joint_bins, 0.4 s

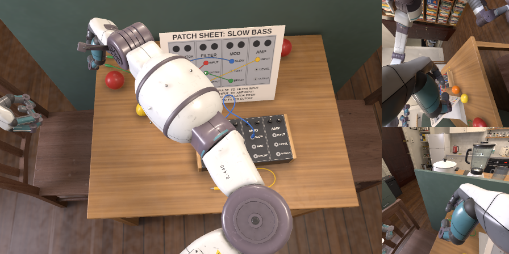R joints 145 40 -107 95 114 -39 37, 802 1 375, -20 49 -85, 92 38 1, 12, tips 24 36 133, 26 81 135, 8 54 93. L joints 102 68 -68 118 127 -51 -113, 649 153 249, 58 -50 -64, 65 76 0, 12, tips 24 -35 133, 26 -81 135, 9 -55 93. Torso joints 369. Base. Camera 372 -391 1154, 34 8 -94, 23 -97 0

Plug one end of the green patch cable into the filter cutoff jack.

128 128 128 128 128 128 127 25 128 128 128 128 128 128 128 128 128 128 128 128 128 128 128 128 26 128 128 128 128 128 128 128 128 128 128 146 151 137
